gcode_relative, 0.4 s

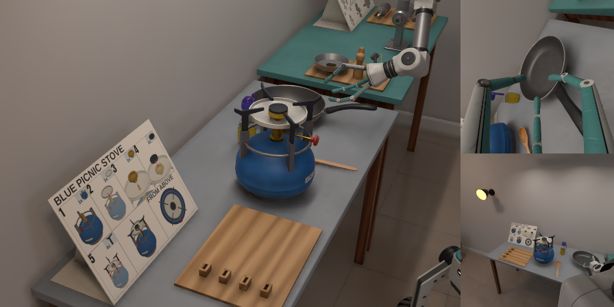R 473 -526 130, 72 -49 -49, -40 29 -87, 58, tips 0 -35 200, 31 17 199, -31 18 200. Base. Camera 1377 1233 1089, -25 -81 -53, -96 28 1

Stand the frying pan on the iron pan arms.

G91 G1 X-1.4 Y-0.4 Z-1.1 A-0.3 B0.0 C-0.4 S57.8
